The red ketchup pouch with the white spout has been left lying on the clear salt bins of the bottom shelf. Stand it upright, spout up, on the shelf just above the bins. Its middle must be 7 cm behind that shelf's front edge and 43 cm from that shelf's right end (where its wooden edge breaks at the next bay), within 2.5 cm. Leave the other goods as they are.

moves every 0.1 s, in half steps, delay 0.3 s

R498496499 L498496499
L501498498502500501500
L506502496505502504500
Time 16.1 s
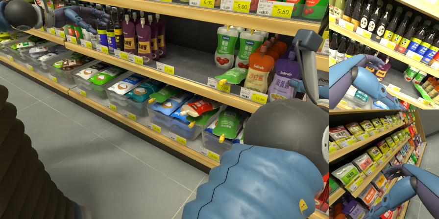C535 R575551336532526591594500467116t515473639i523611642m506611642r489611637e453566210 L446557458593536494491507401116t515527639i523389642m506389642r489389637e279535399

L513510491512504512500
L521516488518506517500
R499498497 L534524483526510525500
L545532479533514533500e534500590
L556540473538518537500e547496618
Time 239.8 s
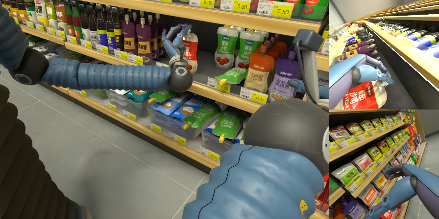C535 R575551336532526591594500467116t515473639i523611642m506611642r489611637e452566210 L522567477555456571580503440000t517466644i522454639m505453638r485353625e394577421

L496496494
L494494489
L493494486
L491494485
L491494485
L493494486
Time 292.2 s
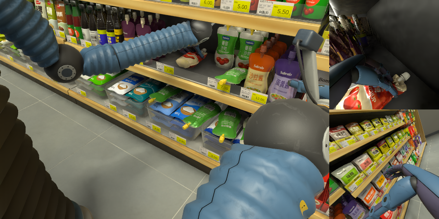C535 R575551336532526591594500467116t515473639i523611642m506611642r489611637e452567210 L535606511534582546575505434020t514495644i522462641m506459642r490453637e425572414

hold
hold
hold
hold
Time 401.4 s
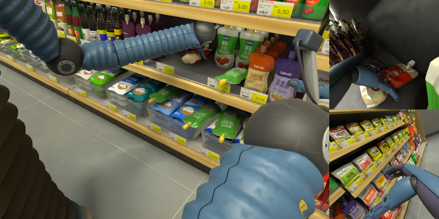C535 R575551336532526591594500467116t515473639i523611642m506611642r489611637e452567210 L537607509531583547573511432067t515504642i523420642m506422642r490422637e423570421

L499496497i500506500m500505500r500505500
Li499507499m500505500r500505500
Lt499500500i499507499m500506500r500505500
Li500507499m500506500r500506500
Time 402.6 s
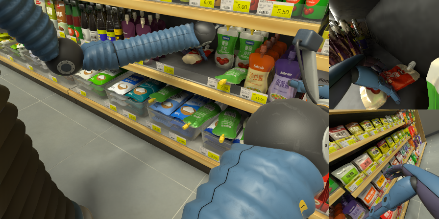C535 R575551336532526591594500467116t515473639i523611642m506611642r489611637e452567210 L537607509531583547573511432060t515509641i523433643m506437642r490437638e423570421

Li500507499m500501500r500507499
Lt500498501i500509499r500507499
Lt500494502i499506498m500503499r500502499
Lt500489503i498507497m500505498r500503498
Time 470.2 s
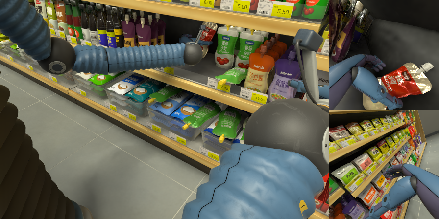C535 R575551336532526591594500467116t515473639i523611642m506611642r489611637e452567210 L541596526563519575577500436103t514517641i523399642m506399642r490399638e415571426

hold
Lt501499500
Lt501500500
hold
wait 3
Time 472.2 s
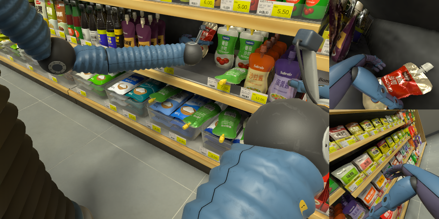C535 R575551336532526591594500467116t515473639i523611642m506611642r489611637e452567210 L541596526563519575577500436105t515519641i523399642m506399642r490399638e415571426

hold
Lt500500499
hold
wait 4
L501492498497500503500
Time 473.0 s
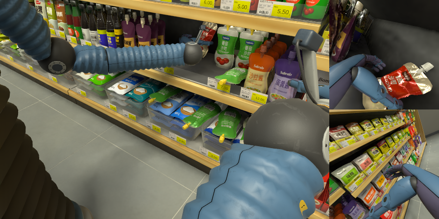C535 R575551336532526591594500467116t515473639i523611642m506611642r489611637e452567210 L541596526563519575577500436105t515519640i523399642m506399642r490399638e415571426

L501492498494500508500
L501490498492500514500t500500501
L501490498488498517500
L501488498488496517500t500499501
L501486498488496517500e516492503
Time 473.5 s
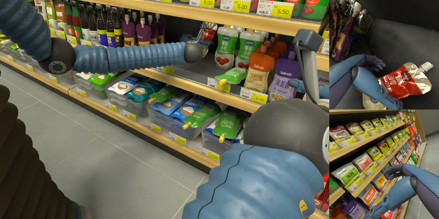C535 R575551336532526591594500467116t515473639i523611642m506611642r489611637e452567210 L541596526562524575577501436105t515519640i523399642m506399642r490399638e415571426

L500488500487498518500
L502488501487498518500
L503490499487496518500
L503488499489496519500
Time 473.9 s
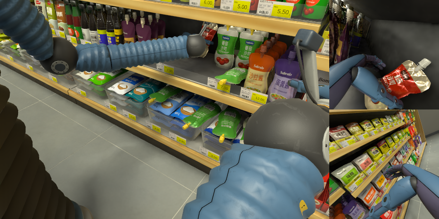C535 R575551336532526591594500467116t515473639i523611642m506611642r489611637e452567210 L542595526557538573578505437104t515518641i523399642m506399642r490399638e418570426

L503488499489496519500
L503488499488496517500
L503488499488494517500
L502488501488494517500
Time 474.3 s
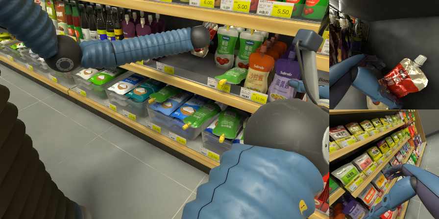C535 R575551336532526591594500467116t515473639i523611642m506611642r489611637e452567210 L542594526549552570578510438104t515518641i523399642m506399642r490399638e423568426

L502490501490496513500
L503492499493498510500
L501494498
L501494498499500502500
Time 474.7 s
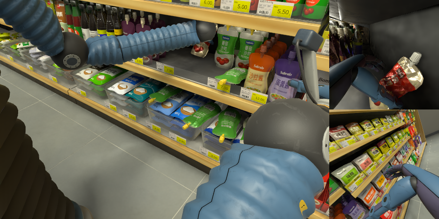C535 R575551336532526591594500467116t515473639i523611642m506611642r489611637e452567210 L542594526539563567579514440104t515518641i523399642m506399642r490399638e428566426

L498494499
hold
hold
hold
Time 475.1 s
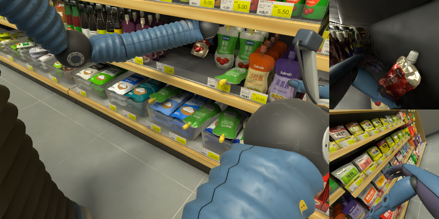C535 R575551336532526591594500467116t515473639i523611642m506611642r489611637e452567210 L542594526537566565579516440104t515518641i523399642m506399642r490399638e430565426

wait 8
L500494500500502500500t500497500i500503500m500503500r500502500
L499494502500504500500t500495500i500505500m500505500r500505500
L499496502500504500500t500495500i500505500m500505500
L499496502500506500500t500496503i500505500m500505500r500505500
L501494503501506498500t500495500i500505500m500505500r500505500
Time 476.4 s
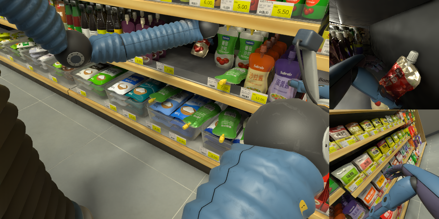C535 R575551336532526591594500467116t515473639i523611642m506611642r489611637e452567210 L542594526537566565578516439101t515517641i523401642m506401642r490400638e429565426

L499494502501504498500i500505500m500505500r500505500
Lt500494498i500505500m500505500r500505500
L498496499i500505500m500505500r500505500
Li500505500m500505500r500505500
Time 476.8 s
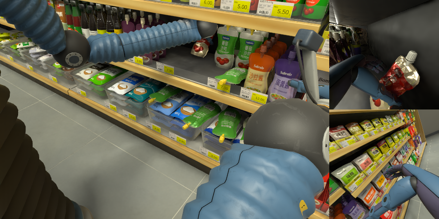C535 R575551336532526591594500467116t515473639i523611642m506611642r489611637e452567210 L543593526540566564576515436089t515511643i523408642m506407642r490407638e427566427

Li500505500m500505500r500505500
Lt500494499i500505500m500505500r500505500
Lt500494501i500505500m500505500r500505500
Lt500494501i500505500m500505500r500505500
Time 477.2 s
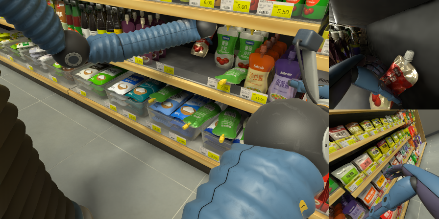C535 R575551336532526591594500467116t515473639i523611642m506611642r489611637e452567210 L543594526540566563575515436081t515510641i523414642m506414642r490413638e427566427

Lt500495501i500505500m500505500r500505500
Lt500495501i500505500m500505500r500505500
Lt499495501i500505500m500505500r500505500
Lt499495501i500505500m500505500r500505500
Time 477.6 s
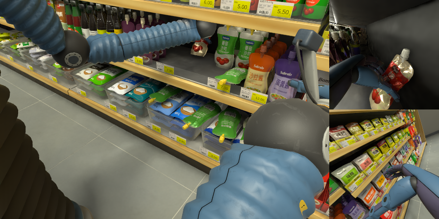C535 R575551336532526591594500467116t515473639i523611642m506611642r489611637e452567210 L543594526540566563575515436068t515503642i523420642m506420642r490419638e427566427

Lt500495501i500505500m500505500r500505500
Lt500495501i500505500m500505500r500505500
Li500505500m500505500r500505500
Lt499500500i500505500m500505500r500505500
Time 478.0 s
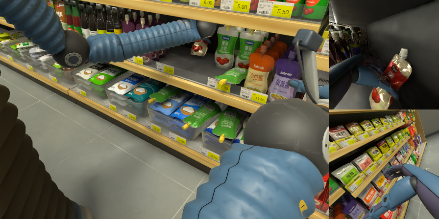C535 R575551336532526591594500467116t515473639i523611642m506611642r489611637e452567210 L543594526540566563575515436059t515500643i523426642m506426642r490426638e427566427

Li500506500m500505500r500506500
Li500506500m500505500r500506500
Lt501500500i500506500m500506500r500506499
Li500507499m500506499r500507499
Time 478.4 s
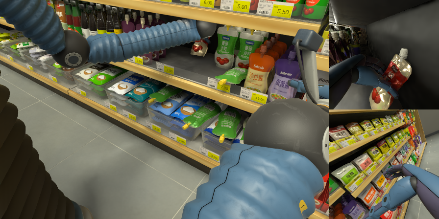C535 R575551336532526591594500467116t515473639i523611642m506611642r489611637e452567210 L543594526540566563575515436055t515500643i523430643m506431642r490431638e427566427

Lt501500500i500507499m500506499r500506499
Li500507499m500506500r500506500
Lt499500500i500507499m500505500r500506500
Li499507500m500506500r500506499
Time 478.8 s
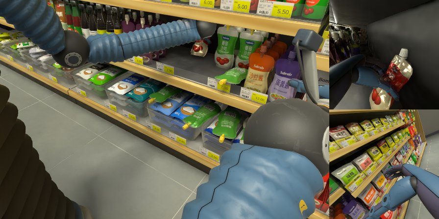C535 R575551336532526591594500467116t515473639i523611642m506611642r489611637e452567210 L543594526540566563575515436052t515503642i523435643m506437642r490437638e427566427

Lt500499500i499507499m500506499r500507499
Lt500499500i499507499m500506499r500507499
Lt500499500i500508499m500506499
Lt500499500i500502499m500506499r500507499
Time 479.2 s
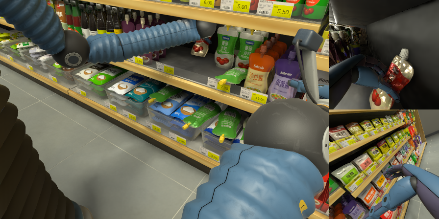C535 R575551336532526591594500467116t515473639i523611642m506611642r489611637e452567210 L542594526540566563575515436050t515506641i523441643m506442643r490442638e427566427

Lt500499500m500506499r500507499
Lm499506500r500507499
Lm499506499r500502499
Lt500495502i499503499m500501499r500503499
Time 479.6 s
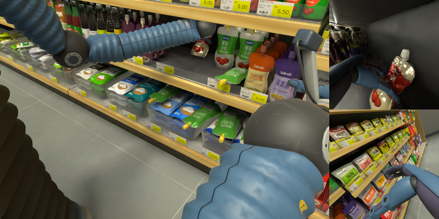C535 R575551336532526591594500467116t515473639i523611642m506611642r489611637e452567210 L542594526540566563575515436048t515508641i524443643m507447643r490447639e427566427

Lt500490503i499506498m500502498r500503498
Lt501484504i499509497m500504497r500504498
Lt501484504
hold
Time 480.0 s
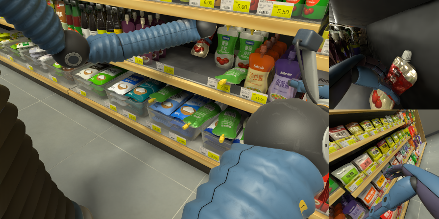C535 R575551336532526591594500467116t515473639i523611642m506611642r489611637e452567210 L543593526540566563575515436047t514508641i523444642m506449643r489449639e427566427

hold
hold
hold
hold
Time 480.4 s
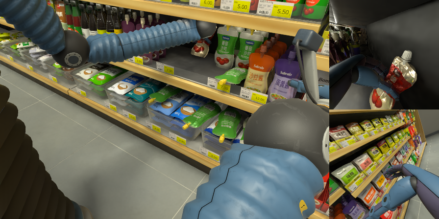C535 R575551336532526591594500467116t515473639i523611642m506611642r489611637e452567210 L543594526540566563575515436038t515502643i523448641m506450641r489449638e427566427

hold
hold
hold
hold
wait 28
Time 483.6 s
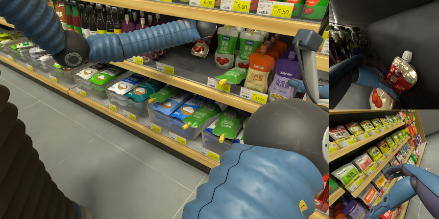C535 R575551336532526591594500467116t515473639i523611642m506611642r489611637e452567210 L543593526540566563575515436038t515502643i523448641m506450641r489450638e427566427

L497494497503502497500
L494492493507502494500
L491490491509502491500
L488488488510502487500e471510500
L485488484513502486500
L486486483513504486500
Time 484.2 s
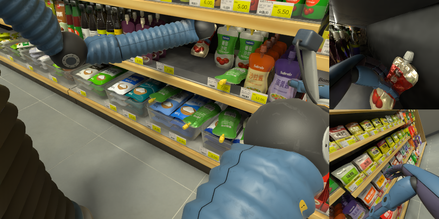C535 R575551336532526591594500467116t515473639i523611642m506611642r489611637e452567210 L542593525543562565575515436038t515502643i523448641m506450641r489450638e424567426

L483490479513504486500
L481488478514502484500
L480490476514502484500
L479488475513502486500
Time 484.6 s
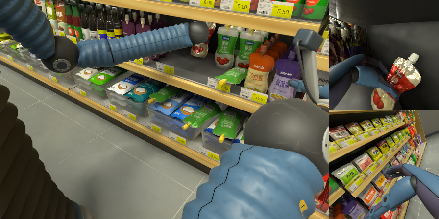C535 R575551336532526591594500467116t515473639i523611642m506611642r489611637e452567210 L539591522551551569575514435037t515501643i523448641m506450641r489450638e416570425

L477492474510502487500
L478492472510502487500t500490501i499505499m500505499
L477496469509502489500t500492501i499505499m500505500
L476496467509500491500t500491501i499506499m500506499
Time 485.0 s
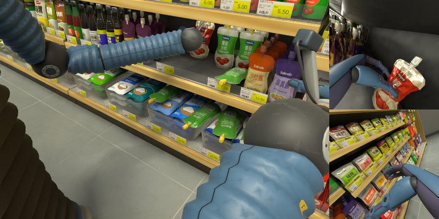C535 R575551336532526591594500467116t515473639i523611642m506611642r489611637e452567210 L535589517556540572575512435030t515496645i522451640m506452641r489452637e408574423

L476496467507500490500t500491501i499506499m500506499e469510490
L477498468507502490500t500491501i499506499m499506499
L480496471506502492500t500493500i500506499m499505500
L483498475504500495500t500494500i500506499m500503500
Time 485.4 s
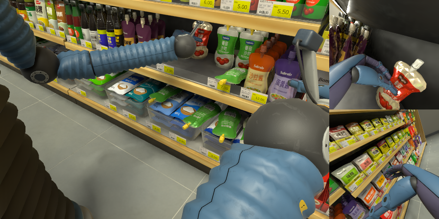C535 R575551336532526591594500467116t515473639i523611642m506611642r489611637e452567210 L531588511559531574576510435016t515488645i521456640m506458640r490452637e401576420

L491496485503500497500t499504499i502494503m501498502r500500501
Lt499502499i502496503r500504501
Lt499499499i501494503m500493502r500502500
Lr500501500
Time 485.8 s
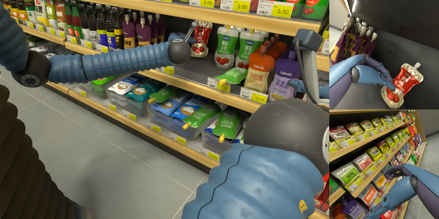C535 R575551336532526591594500467116t515473639i523611642m506611642r489611637e452567210 L528588506561526575575509435009t515483645i522459641m506461641r490452637e396578418

Lt500496500
Lt500495500m500499500
Lt500495500
Lt500495500
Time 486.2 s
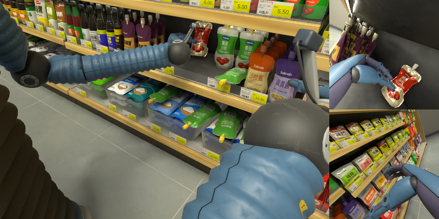C535 R575551336532526591594500467116t515473639i523611642m506611642r489611637e452567210 L528588506561526575575509435010t514480645i523456642m506455643r489454638e396578418

Lt500495500
Lt500496500
Lt499504500i500497500m500499499r500497500
Lt498510499i498505497m499506496r501497500
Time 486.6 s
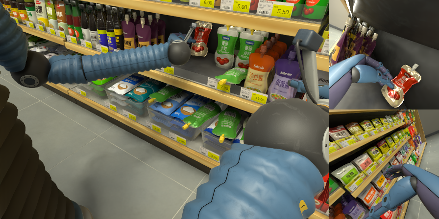C535 R575551336532526591594500467116t515473639i523611642m506611642r489611637e452567210 L528588506561526575575509435004t515474645i523455642m506455642r489454638e396578418

Lt498510500i498506497r501497500
Lt499509500i498506497m499506496r500497500
Lt499509500i498506497m500506496r500497500
Lt499509499i499506497m500506496r500497500
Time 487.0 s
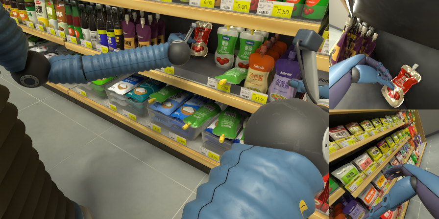C535 R575551336532526591594500467116t515473639i523611642m506611642r489611637e452567210 L528588506561526575575509435006t513481644i521459640m505460639r490451638e396578418

Lt499509499i499505497m500506496r500497499
Lt499509498m500506495r500497499
Lt499509498m500505495r500497499
Lt499508498i500501498m500505495r500497499
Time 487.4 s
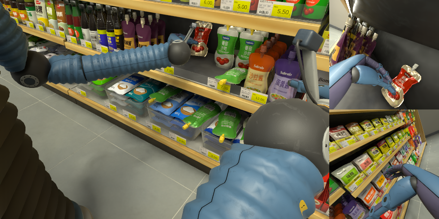C535 R575551336532526591594500467116t515473639i523611642m506611642r489611637e452567210 L528588506561526575575509435010t512492644i519466636m505467634r490448637e396578418

Lm500505495r500496500
Lt499504499i500501498m500505495r500496501
Li500502498m500505495r500495501
Lr499495501
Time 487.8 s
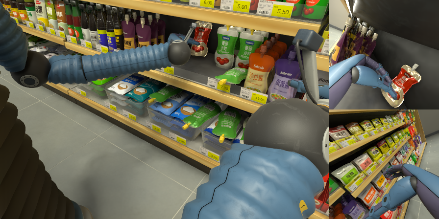C535 R575551336532526591594500467116t515473639i523611642m506611642r489611637e452567210 L528588506561526575575509435014t511500642i519468634m505474628r490444636e396578418

L501496498i499502498m500502497r499496500
L506500496496500500500m500502497r500496500
L516508494491498500500i499501498
L527514493487498500500m500502497
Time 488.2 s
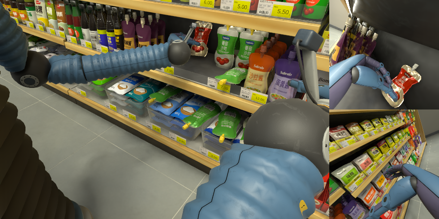C535 R575551336532526591594500467116t515473639i523611642m506611642r489611637e452567210 L528588506561526575575509435014t510502642i519470632m505477624r489437637e396578418

L534518493482498501500i499501498
L532522497483498503500m500502497
L526520501486498502500i499501498m500502497
L521518507489500504500
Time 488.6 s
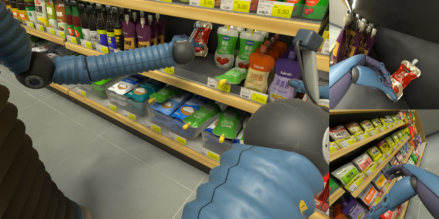C535 R575551336532526591594500467116t515473639i523611642m506611642r489611637e452567210 L533593505560533573576503435013t510502642i518471629m505477623r490435637e403578415

L517516510494500504500i499501498m500502497
L512514512497500503500m500502497
L507510510497500503500i499501498
Lm500502497
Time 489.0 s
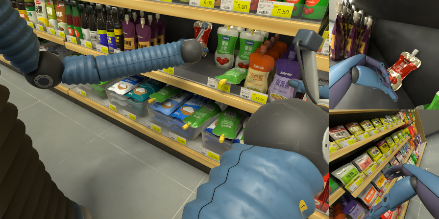C535 R575551336532526591594500467116t515473639i523611642m506611642r489611637e452567210 L538598506559540570577500436013t510503642i517472628m505477623r490435637e410576414

L502496501i499501498
Li499501498m500502497
hold
Li499502498m500502497
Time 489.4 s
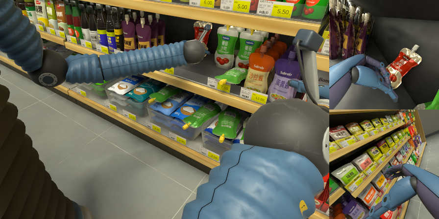C535 R575551336532526591594500467116t515473639i523611642m506611642r489611637e452567210 L539600508558542569577500436013t510503642i517472626m505477622r490435637e412576415

Li499502498
Lm500502497
L499496502
L501498507i499501498m500502497
L504498511
L506498511e512492512
L506498511i499502497e509492513
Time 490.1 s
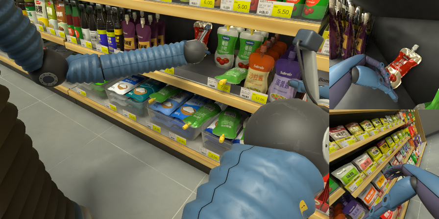C535 R575551336532526591594500467116t515473639i523611642m506611642r489611637e452567210 L539600508558542569577500436013t510503642i516473625m505477622r490435637e412576415

L504498511
L504498511
L506496511i499502497
L506496511
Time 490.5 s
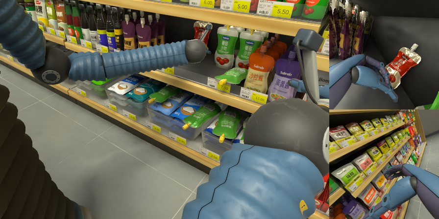C535 R575551336532526591594500467116t515473639i523611642m506611642r489611637e452567210 L540601511558542569577500436013t510503642i516473624m505477622r490436636e414574417

L504496511m500502497
L504496511i499502497
L504498511
L504498511m500502497
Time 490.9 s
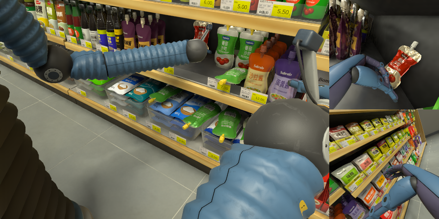C535 R575551336532526591594500467116t515473639i523611642m506611642r489611637e452567210 L541601513558542569577500436013t510503642i516473623m505477621r490437636e415574418

L504498511i499503497
L505498509
L503498508
L501496507m500502497
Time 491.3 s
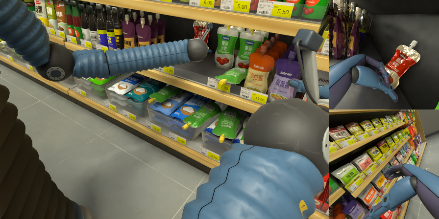C535 R575551336532526591594500467116t515473639i523611642m506611642r489611637e452567210 L542601515558542570577500436013t510503642i516473622m505477621r490437636e417573419

hold
hold
hold
hold
